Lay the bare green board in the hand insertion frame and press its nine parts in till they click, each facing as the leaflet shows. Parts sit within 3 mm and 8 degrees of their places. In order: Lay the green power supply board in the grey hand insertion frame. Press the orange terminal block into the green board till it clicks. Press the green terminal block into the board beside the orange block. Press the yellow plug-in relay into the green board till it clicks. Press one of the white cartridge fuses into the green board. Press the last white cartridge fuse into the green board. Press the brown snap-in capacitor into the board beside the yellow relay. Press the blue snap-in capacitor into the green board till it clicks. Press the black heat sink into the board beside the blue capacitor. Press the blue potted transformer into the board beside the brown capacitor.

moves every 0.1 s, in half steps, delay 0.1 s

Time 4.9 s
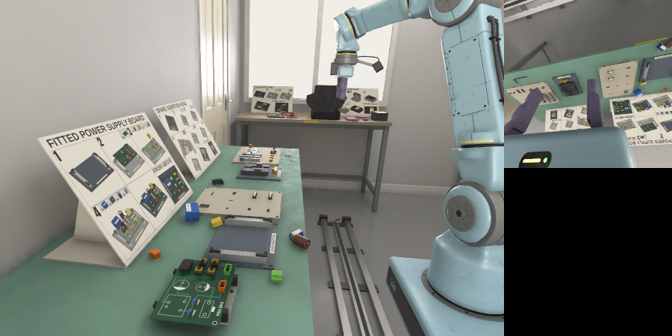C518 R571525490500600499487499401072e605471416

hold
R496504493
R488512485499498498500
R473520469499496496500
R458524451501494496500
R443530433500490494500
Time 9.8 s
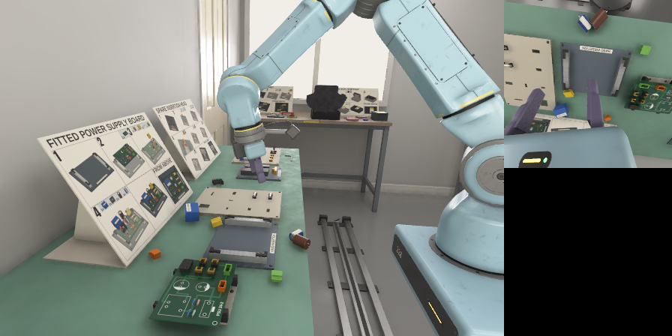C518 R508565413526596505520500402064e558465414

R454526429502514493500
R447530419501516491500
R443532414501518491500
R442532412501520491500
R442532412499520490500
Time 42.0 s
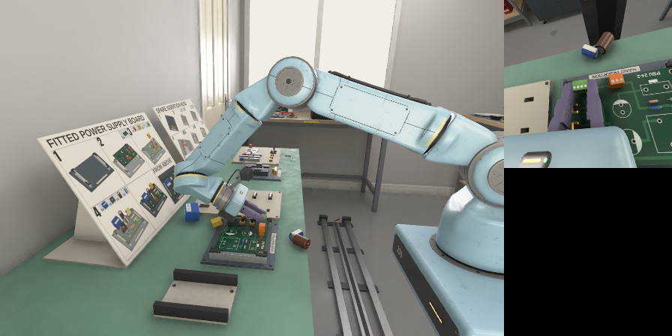C518 R511593421587547489487501401020e524512417

R501506502
R501500502500500500510
R500500500500500500505
hold
R501498502
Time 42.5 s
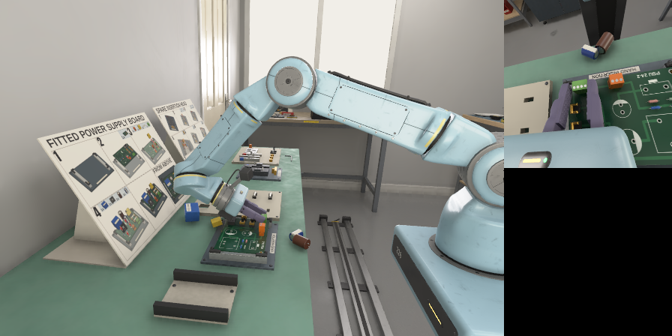C518 R511593421588547489487501401025e524511417

hold
hold
R500496500
R500482500
R498468501501500502500
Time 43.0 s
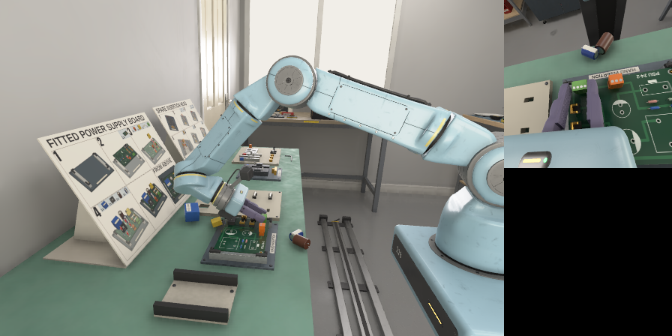C518 R511592421587547489487500401025e524511416

R491472503501496508500
R478484510502492518500
R460496512501488534500
R443504513499482547511
R430510518493476560500
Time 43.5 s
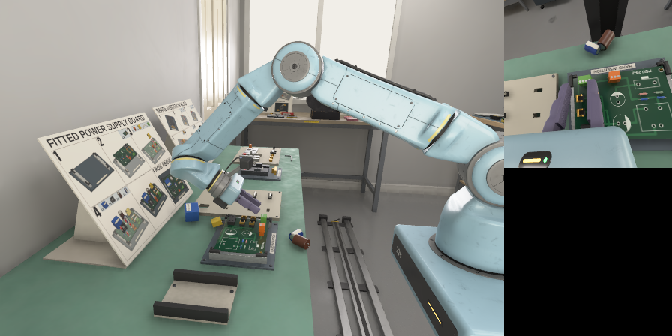C518 R506587423580559494492500400025e527504416

R420514519490470569500
R424516518487472566500
R431516515483476556500
R451516511486482539500e523496541
R470512506491488524500
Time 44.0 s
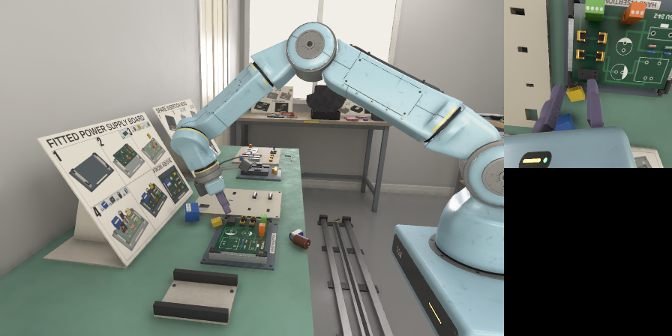C518 R487591427537593499518492402036e534496422

R486508503496494512500
hold
hold
hold
R500514506
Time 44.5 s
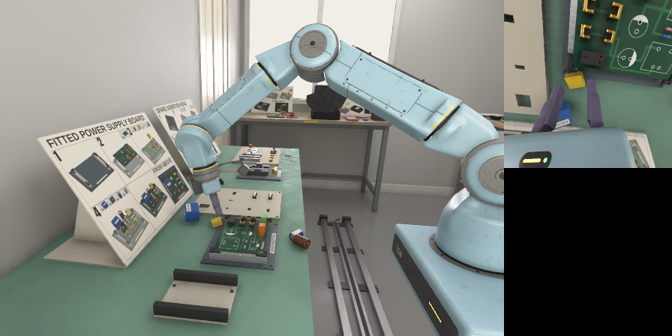C518 R483593428527596497525490404036e536496426

R499528511
R499536509
R499536504
R499530503
R499518503
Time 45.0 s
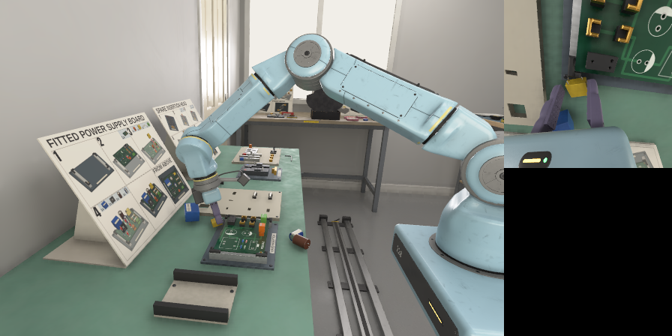C518 R483600430527596497525490404036e534501427

hold
R500502500500500500464
hold
hold
hold
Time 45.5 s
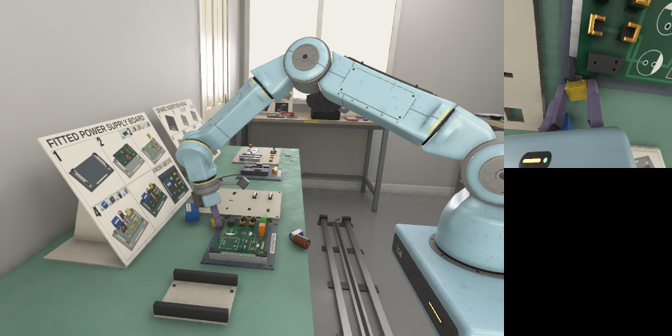C518 R482602430527596497524490404028e533502428

hold
hold
R500498500
R500482500
R500466500498498501500
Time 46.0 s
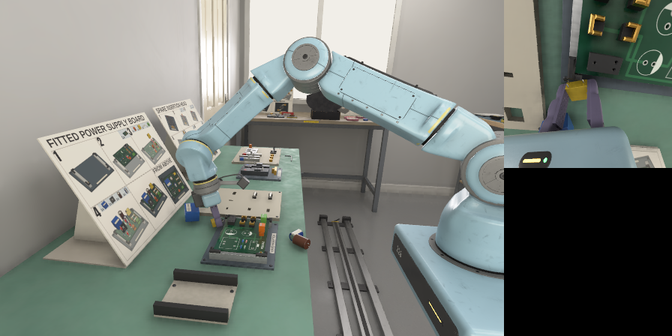C518 R482601430527596497525490404027e533502428

R499460498499492503500
R497468497501484504500
R491474492500468506500
R488478489499454509500
R487482486498440511500
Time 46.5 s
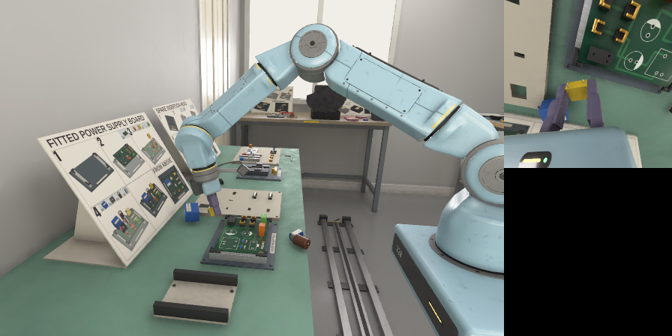C518 R481593429523597501542491410027e536496426

R486490484496432514500
R484500484494428515500e513494513
R484512484494428513500e509506520
R484522484491428511500
R483528482489430510500
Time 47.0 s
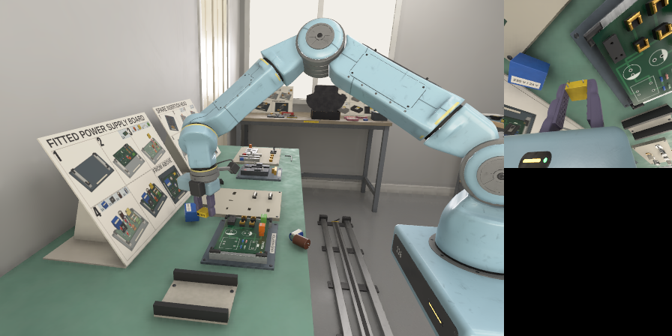C518 R477592424508599507589496455027e539493428

R485532486490438508500
R487532487491448505500
R491530492493464504500
R494526496495478504500
R497520499
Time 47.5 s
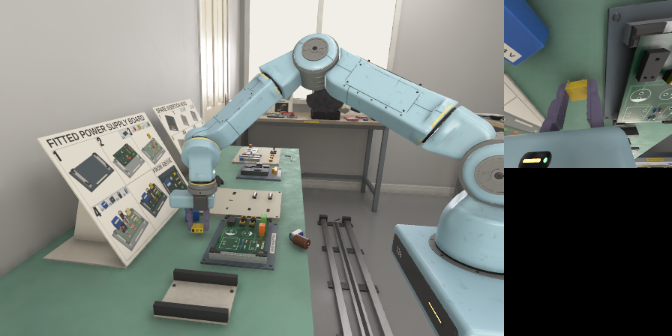C518 R474601421500600500600500501027e538500433

R499514498
R500508500500500500500
R500506500
hold
hold
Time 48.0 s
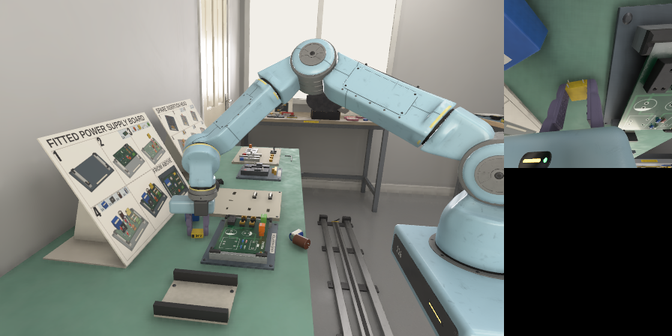C518 R473603421499600499600501504027e537502434

R502502499499500498510
R502502499499500498505
hold
R500502500500500500500
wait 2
R502498499
R503482501
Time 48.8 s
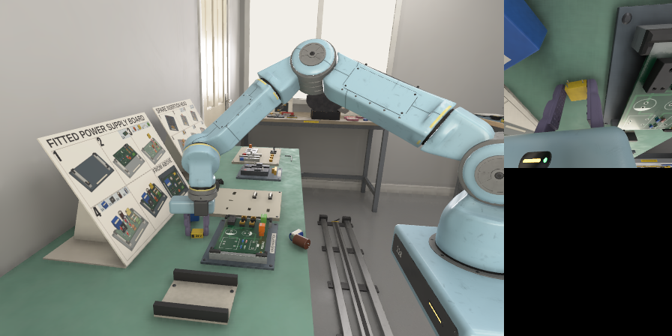C518 R474603421500600499600500504033e537503434

R501466502
R500464500498508501500
R497472499496518499500
R496478499494534500500
R496480499492550501504
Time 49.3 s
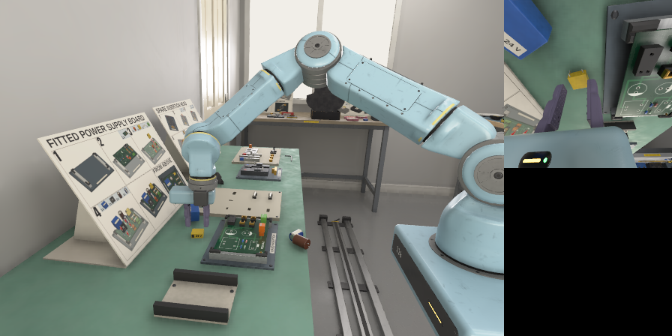C518 R474597421500600498600500498033e540498434

R494482500491564503500e511490507
R494482500489572504500
R494484500487576506500
R494484500488576508500
R493486498491576510500
